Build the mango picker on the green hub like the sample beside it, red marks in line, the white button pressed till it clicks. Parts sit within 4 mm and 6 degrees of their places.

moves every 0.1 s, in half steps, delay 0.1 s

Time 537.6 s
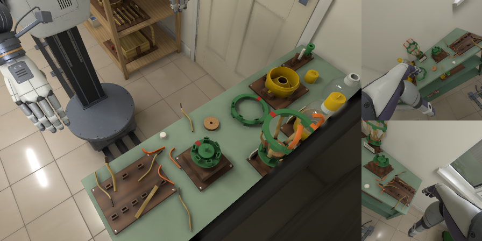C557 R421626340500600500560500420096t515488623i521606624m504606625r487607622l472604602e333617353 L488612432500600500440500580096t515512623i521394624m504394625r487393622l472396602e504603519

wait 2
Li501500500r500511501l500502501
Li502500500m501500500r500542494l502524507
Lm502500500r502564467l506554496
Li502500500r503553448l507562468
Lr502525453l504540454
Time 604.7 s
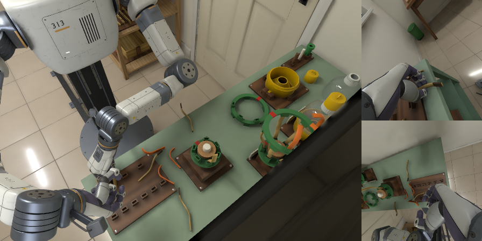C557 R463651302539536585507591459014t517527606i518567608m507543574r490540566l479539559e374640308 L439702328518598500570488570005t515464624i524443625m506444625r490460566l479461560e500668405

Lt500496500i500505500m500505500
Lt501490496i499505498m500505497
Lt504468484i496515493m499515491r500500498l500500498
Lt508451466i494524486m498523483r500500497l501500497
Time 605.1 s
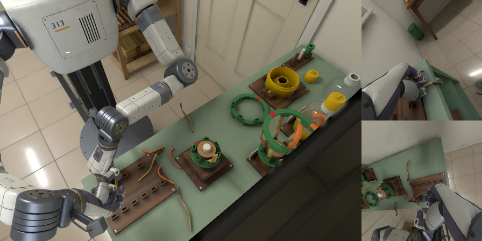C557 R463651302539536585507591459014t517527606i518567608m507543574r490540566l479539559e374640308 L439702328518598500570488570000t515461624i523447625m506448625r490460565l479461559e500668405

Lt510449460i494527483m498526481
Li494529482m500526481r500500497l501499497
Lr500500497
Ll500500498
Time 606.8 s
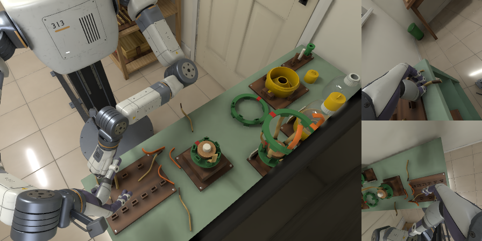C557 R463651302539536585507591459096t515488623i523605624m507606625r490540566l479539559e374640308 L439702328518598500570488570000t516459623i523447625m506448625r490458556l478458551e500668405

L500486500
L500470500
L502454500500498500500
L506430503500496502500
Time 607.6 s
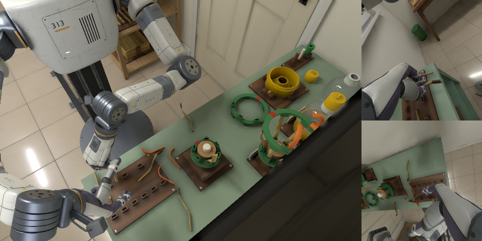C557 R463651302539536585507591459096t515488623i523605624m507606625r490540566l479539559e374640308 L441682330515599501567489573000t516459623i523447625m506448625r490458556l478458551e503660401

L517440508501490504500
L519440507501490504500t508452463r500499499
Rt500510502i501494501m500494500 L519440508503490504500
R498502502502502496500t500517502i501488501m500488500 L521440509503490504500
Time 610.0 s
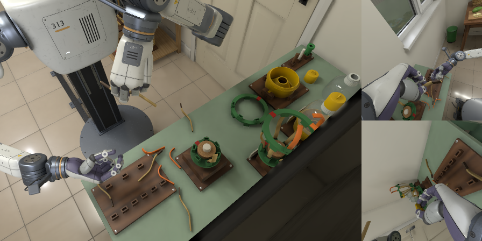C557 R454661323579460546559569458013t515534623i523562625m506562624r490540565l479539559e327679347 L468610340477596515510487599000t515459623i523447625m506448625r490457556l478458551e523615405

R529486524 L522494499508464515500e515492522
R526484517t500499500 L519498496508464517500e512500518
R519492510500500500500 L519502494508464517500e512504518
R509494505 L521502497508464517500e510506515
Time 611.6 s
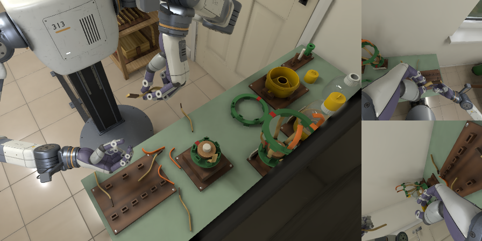C557 R460657328578455542561566456017t515531624i523562626m506563625r490540566l479539560e332682347 L482608337432572486437453562000t515459623i523447625m506448625r490457556l478458551e530615416

L509522491508464517500
L504534488508464517500
L498544486510464517500
L490554481508466517500
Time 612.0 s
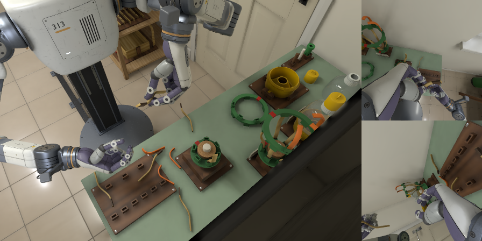C557 R460657328578455542561566456017t515531624i523562626m506563625r490540566l479539560e332682347 L483613335429564470430440539000t515459623i523447625m506448625r490457556l478458551e531619417

L485562476508464517500
L481570473508464517500
L478574471510464517500
L474580468510464517500
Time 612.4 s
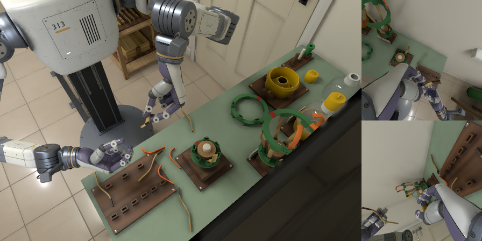C557 R460657328578455542561566456017t515531624i523562626m506563625r490540566l479539560e332682347 L481624330430558458430431521000t515459623i523447625m506448625r490457556l478458551e530625416

L470578466508464517500
L472572468506468515500t506453465m497527480
L474560470506472513500
L480544479505480509500
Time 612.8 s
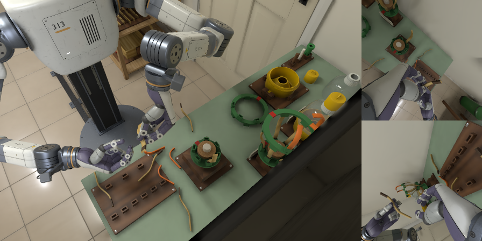C557 R460658328578455542561566456017t515531624i523562626m506563625r490540566l479539560e332682347 L476639323435553445436423500000t515459623i523447625m506448625r490457556l478458551e526633412

L488530486503488506500
L495516493502494502500
hold
hold
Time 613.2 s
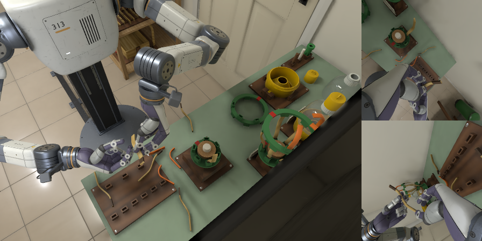C557 R460657328578455542561566456017t515531624i523562626m506563625r490540566l479539560e332682347 L473646320439552440440420492000t515459623i523447625m506448625r490457556l478458551e524637409

hold
R504496501498496504500
R506490501497492510500
R510484503494490515500
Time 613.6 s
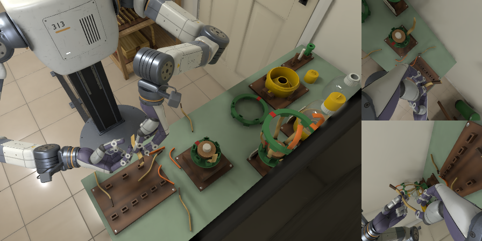C557 R461657328578456544561566457017t515531624i523562626m506563625r490540566l479539560e332682346 L473646320439552440440420492000t515459623i523447625m506448625r490457556l478458551e524637409

R513484508494490517500
R517484510
R519488510499496506500
R517492510
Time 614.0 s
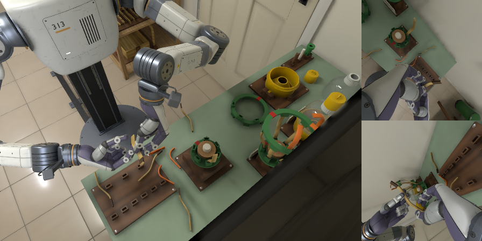C557 R464654330579465550557570458017t515531624i523562626m506563625r490540566l479539560e335678338 L473646320439552440440420492000t515459623i523447625m506448625r490457556l478458551e524637409

R511494507500500500500
R505498505
hold
hold
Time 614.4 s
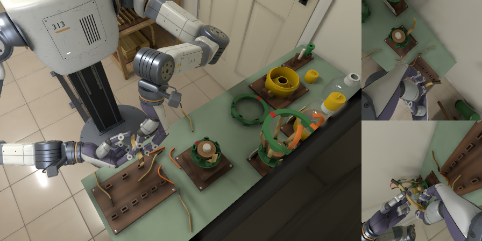C557 R465653331579465550557571458017t515531624i523562626m506563625r490540566l479539560e336678338 L473646320439552441440420492000t515459623i523447625m506448625r490457556l478458551e524637409

Rt500505500i500495500m500495500
hold
Ri500494500m500495500
Rt500504500i500494500m500495500
Rt500504500i500494500m500495500
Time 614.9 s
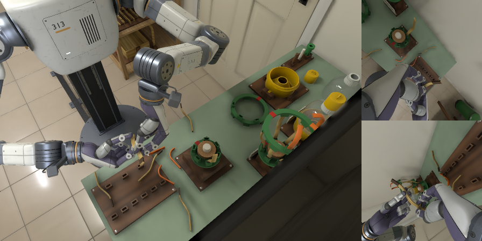C557 R465653331579465550557570458008t515535624i523558626m506558625r490540566l479539560e336678338 L473646320439552441440420492000t515459623i523447625m506448625r490457556l478458551e524637409

Rt500504500i500494500m500494500
Ri500498499
Rt502522491i497488494m499490494r500500499l500500499
Rt506541474i494477487m498481486r500500497l500500497
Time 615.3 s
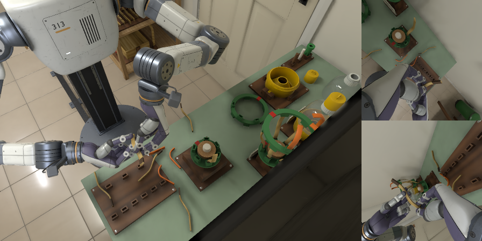C557 R465653331579465550557571458002t515537625i524554627m507554626r490540566l479539560e336678338 L473646320439552441440420492000t515459623i523447625m506448625r490457556l478458551e524637409

Rt510553458i492470481m497474480l501500497
Rt510550460r500500497
Rt510550461m497473481r500500497l501501498
Ri492469481l501500498e495482491
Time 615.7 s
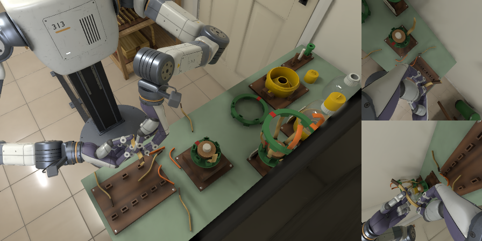C557 R465653331579465550557571458000t515541623i524553626m506553625r490540563l479539557e336678338 L473646320439552440440420491000t515459623i523447625m506448625r490457556l478458551e524637409

Rm497473481r500500497l500500498e485460472 Le496506499
Rr500500497l500500498e479444459 Lt506453467
Re482440453
Rr500501497l500501498e485438456
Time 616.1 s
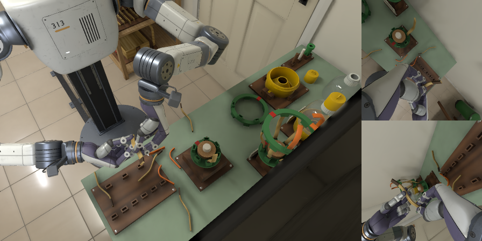C557 R465653331579465550557571458000t515541623i524553626m506553625r491540560l479540554e334672334 L473646320439552441440420491000t515459623i523447625m506448625r490457556l478458551e523638409

Re487440460
Re492442465
R500500500r499501499l500501498e496450469
hold
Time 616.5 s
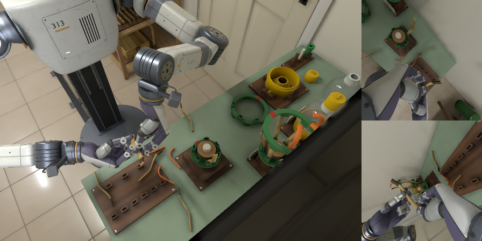C557 R465653331579465550557570458000t515541623i524553626m506553625r491541557l479541552e331660326 L473646320439552441440420491000t515460623i523447625m506448625r490457556l478458551e523638409

hold
Rr500502499
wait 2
Lt502468483i496519490m498518489
Lt500494498i499503499m500503499
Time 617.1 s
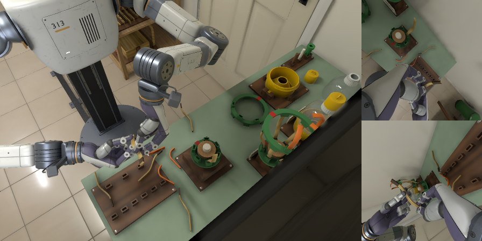C557 R465653331579465550557570458000t515541623i524553626m506553625r490543556l478541551e331657323 L473646320439552440440420491000t515460623i523447625m506448625r490457556l478458551e523638409

Lt500502500i500498500m500498500
Lt500503500i500496500m500496500
Lt500507500i500492500m500491500r500501501l500501501
Lt500508501i500491500m500490500r500501502
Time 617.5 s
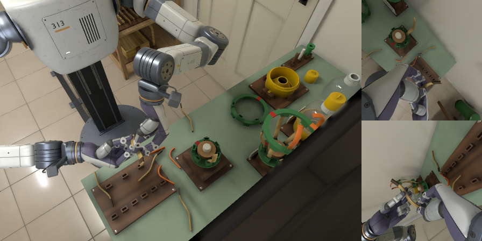C557 R465653331579465550557570458000t515541623i524553626m506553625r490543556l478541551e331657323 L473646320439552441440420492005t515464624i523443625m506443625r490457556l478458551e523638409

Lt500506501i501494500m500493500r500501505l501502505
Lm500498500r500501504l501501504
Lr500501507
Ll500501505
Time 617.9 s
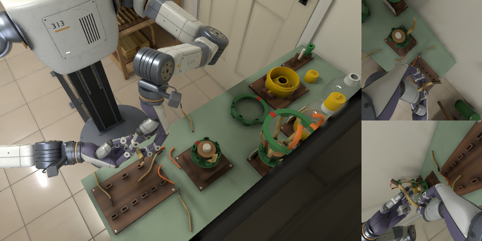C557 R465653331579465550557570458000t515541623i524553626m506553625r490543556l478541551e331657323 L473646320439552441440420492018t515470624i524437625m507437625r490459560l479460555e523638409

Lt500499500r500501505
Lr500500502
L502498502r500500501
L507494507
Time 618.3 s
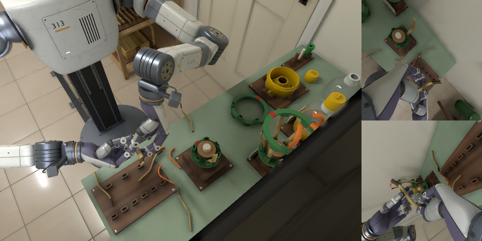C557 R465653331579465550557570458000t515541623i524553626m506553625r490543556l478541551e331657323 L473646320439552441440420492017t515469625i524437625m507437625r490460566l478461559e523638409

R498500498 L514488514
R494502497 L525480523
R491504493 L540472537
R489506491504500499500 L556468551
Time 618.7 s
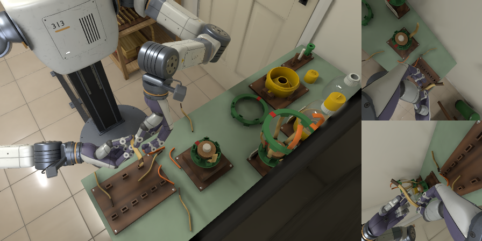C557 R465654331579465550557570458000t515541623i524553626m506553625r490543556l478541551e331657324 L476643323439552440440420492016t515469624i524437625m507437625r490460566l478461559e525637411

R491506491512502500500 L563470556500502500500
R499506494520502499500 L558476552502504498500
R507504495529504498500 L551482545
R517502496535504494500 L547484540
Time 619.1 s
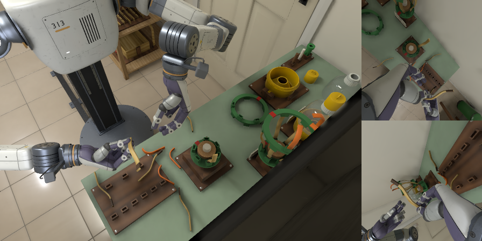C557 R464655329580458544557575466000t515541623i524553626m506553625r490543556l478541551e330659326 L489637335438553442439421492016t515469624i524437625m507437625r490460566l478461559e532635424

R522496501539504495500 L546486538500504498500
R526496503541504495500 L547482540500504498500
R526496503541504495500 L547482542502504498500
R526498501543504495500 L547482542502504498500
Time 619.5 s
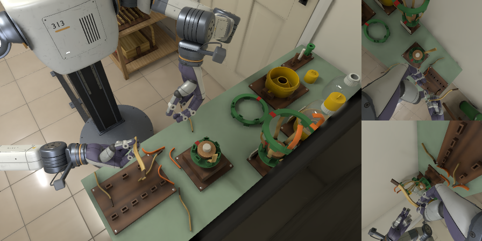C557 R469653328579445528560579486000t515541623i524553626m506553625r490543556l478541551e334663326 L498634343438554443438421493016t515469624i524437625m507437625r490460566l478461559e536634432

R526496501543504495500 L545484542502506496500
R526494501541504497500 L547484542502506496500e514484546
R526494503541502497500 L545488544502508496500e514478548
R526494503541502497500 L545488544502508496500e515468556
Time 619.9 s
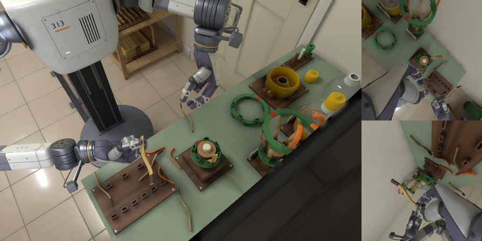C557 R473652328578439512561579504000t515541623i524553626m506553625r490543556l478541551e338665325 L506631350437556446437423494016t515469624i524437625m507437625r490460566l478461559e538632439

R526494503543502497500 L546494548504510497500e513472558
R526492501541504497500 L553506559505514495500
R528492504540502499500 L552528563505516493500
R530492504540502499500 L538556553505516491500
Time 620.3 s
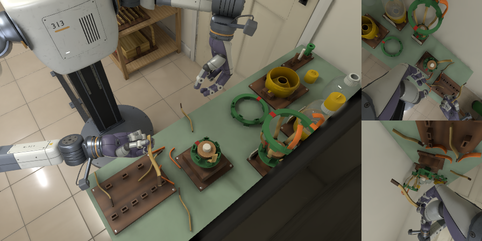C557 R478651327576436492564573525000t515541623i524553626m506553625r490543556l478541551e343664323 L516631361435559453434425497016t515469624i524437625m507437625r490460566l478461559e540628450

R530492502542502499500 L516574532505512493500
R528492502542502499500 L499576510505508495500
R528490502542502499500 L490568497502504498500
R528490502542502499500 L485562494500504498500
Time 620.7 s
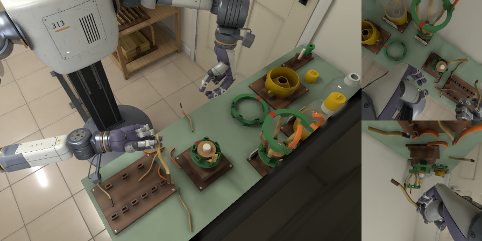C557 R484649327576440474564563544000t515541623i524553626m506553625r490543556l478541551e350662319 L519645367434563460431428500016t515469624i524437625m507437625r490460566l478461559e540632460

R530490504542502499500t510549462i491469480 L485562494500504498500
R530488502540502501500 L485562492
R530490502540502501500 L483564490
R530490500540502501500 L483562490502502498500
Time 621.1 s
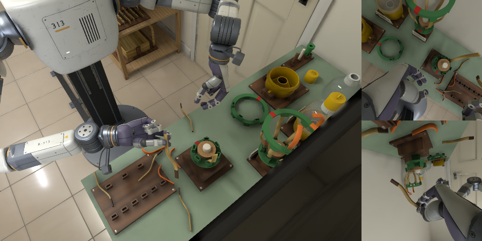C557 R490648327575451457565548559000t515541623i524552626m506553625r490543556l478541551e357661318 L516657365434564461430429502016t515469624i524437625m507437625r490460566l478461559e539637462

R532488500542502501500 L483566490
R532486500542502503500 L479576489
R532486500542502503500 L479578489500502500500
R532488502542502505500 L483562492
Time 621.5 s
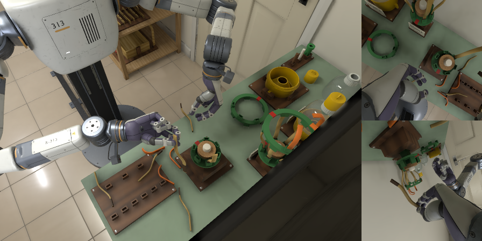C557 R496646326575466443566530569000t515541623i524552626m506553625r490543556l478541551e364659316 L512671363434565463430429502016t515469624i524437625m507437625r490460566l478461559e538642462

R532488500540504505500 L491538495
R534486500540504505500 L496518498500500498500
R534488498540504505500
R530494500534504504500
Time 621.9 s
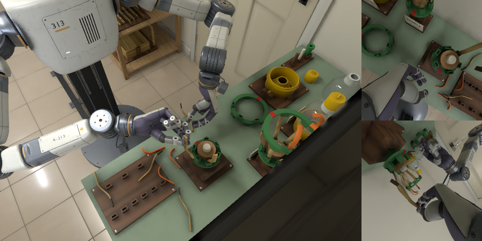C557 R504644326574488434567509574000t515541623i524552626m506553625r490543556l478541551e375655314 L510678362434565463429429502016t515469624i524437625m507437625r490460566l478461559e536646461

R522504499526504503500
R514514500518504502500
R508520501512502502500
R504520501
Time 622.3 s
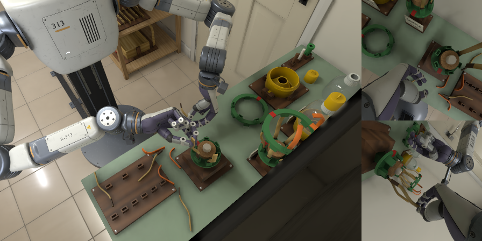C557 R507647326573499432568500573000t515541623i524552626m506553625r490543556l478541551e378656315 L510678362434565463429430502016t515469624i524437625m507437625r490460566l478461559e536646461

R502514498
hold
hold
hold
